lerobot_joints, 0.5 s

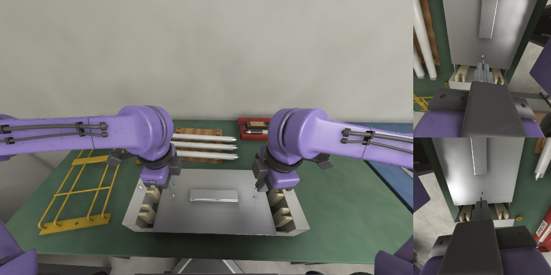R joints 121 58 90 137 -20 -118 25, 304 -154 118, 0 0 -100, 100 10 0, 3. L joints 129 46 81 132 -23 -106 21, 312 106 117, 0 0 -100, -100 9 0, 3. Torso joints 626. Base. Head 0 46. Camera 131 0 489, 70 0 -72, 0 -100 0
{"right_j1.pos": 120.6, "right_j2.pos": 58.2, "right_j3.pos": 90.3, "right_j4.pos": 137.1, "right_j5.pos": -20.2, "right_j6.pos": -117.9, "right_j7.pos": 24.7, "right_grip.pos": 3, "left_j1.pos": 129.1, "left_j2.pos": 46.1, "left_j3.pos": 81.3, "left_j4.pos": 131.7, "left_j5.pos": -23.2, "left_j6.pos": -106.1, "left_j7.pos": 20.9, "left_grip.pos": 3, "t1.pos": 625.9, "forward.pos": 0.0, "left.pos": 0.0, "turn_left.pos": 0.0, "pan.pos": -0.1, "tilt.pos": 45.8}

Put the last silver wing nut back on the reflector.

{"right_j1.pos": 115.3, "right_j2.pos": 58.9, "right_j3.pos": 87.8, "right_j4.pos": 140.3, "right_j5.pos": -29.9, "right_j6.pos": -112.9, "right_j7.pos": 23.2, "right_grip.pos": 0, "left_j1.pos": 125.0, "left_j2.pos": 46.6, "left_j3.pos": 78.6, "left_j4.pos": 135.2, "left_j5.pos": -31.6, "left_j6.pos": -101.2, "left_j7.pos": 20.6, "left_grip.pos": 1, "t1.pos": 625.9, "forward.pos": -0.1, "left.pos": 0.0, "turn_left.pos": 0.0, "pan.pos": -0.2, "tilt.pos": 45.8}
